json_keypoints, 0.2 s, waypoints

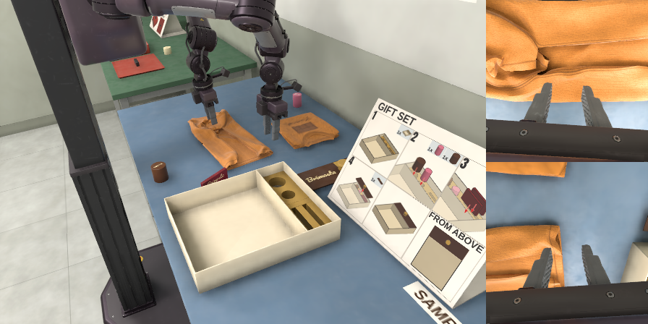R 451 -163 92, -8 0 -100, 11 -99 -1, 38. L 319 47 93, 9 0 -100, 1 -100 0, 38. Base. Camera -7 -1185 706, 27 80 -54, 92 -38 -9
{"right": {"points": [460.0, -162.7, 211.7, 447.6, -134.2, 92.2, 454.1, -191.5, 91.8]}, "left": {"points": [308.4, 47.0, 212.1, 319.1, 18.0, 92.6, 318.7, 76.1, 92.6]}, "base": [0.0, 0.0, 0.000]}

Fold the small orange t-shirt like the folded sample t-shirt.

{"right": {"points": [456.6, -153.7, 211.8, 444.8, -125.3, 92.3, 451.4, -182.5, 91.9]}, "left": {"points": [305.3, 11.5, 211.5, 315.8, -17.3, 91.9, 315.5, 40.8, 92.0]}, "base": [0.0, 0.0, -0.001]}
